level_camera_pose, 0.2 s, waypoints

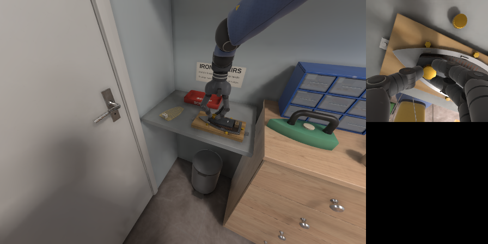R 151 376 541, 0 100 0, 100 0 -10, 11, tips 0 -17 174, 15 17 176, -15 16 176. Base. Camera 1301, 0 62 79, 100 0 0
R538594385500600500600500490011t500500500i500500500m500500500 B500500500

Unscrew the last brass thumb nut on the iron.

R538593385500600500594500534000t500532482i500476489m500476489
